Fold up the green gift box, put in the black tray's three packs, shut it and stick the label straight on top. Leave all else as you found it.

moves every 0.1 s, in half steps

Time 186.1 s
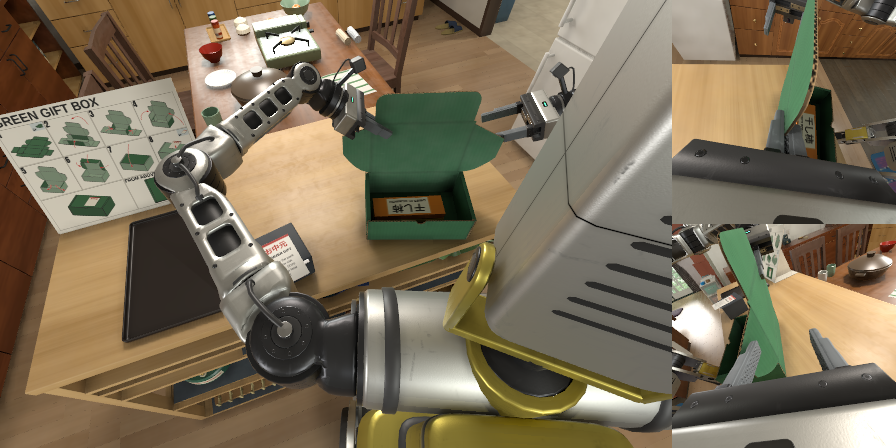C555 R579620395406534505506502600069e639608321 L524615389582558498497500400002e439587330

R472498464500484500500
R462498470498492500500
R456498475e508504494
R452498475500498500500e510502491
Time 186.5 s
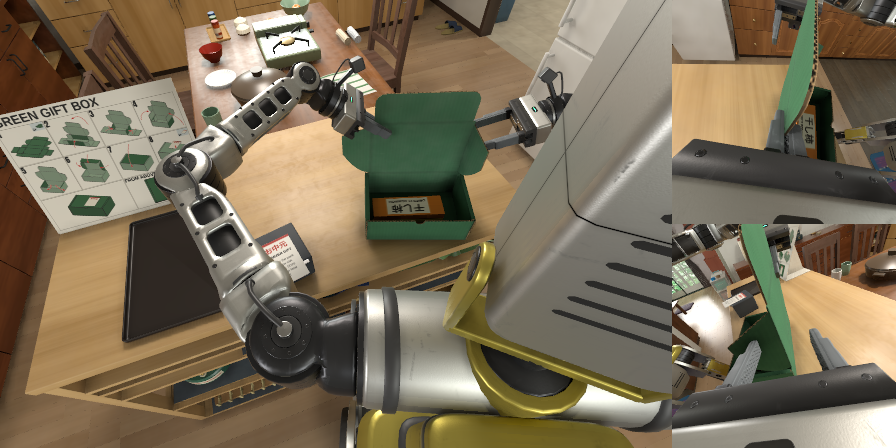C555 R572620389406534500501503600069e639609319 L524615389582558498497499400002e439587330

R455498477
R453500491
R452500507
R457500521
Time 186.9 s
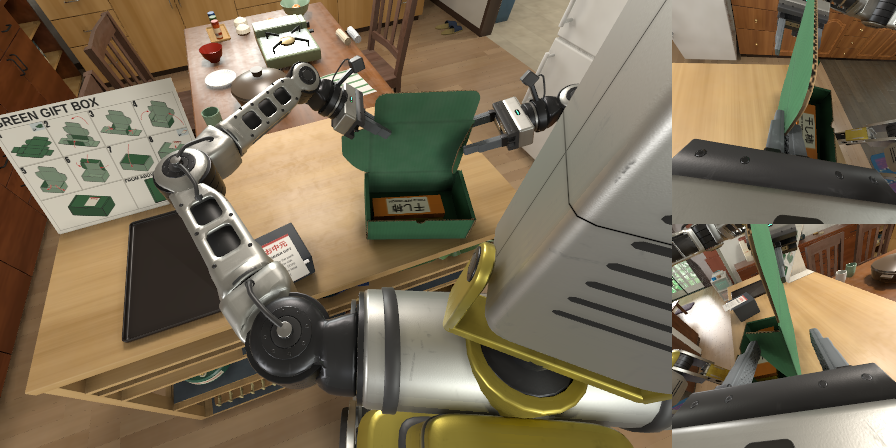C555 R562620388406534499500503600069e638610320 L524615389582558499499499400002e439587330

R465500526
R473502520
R482502507500502500461
R488500493504502500500
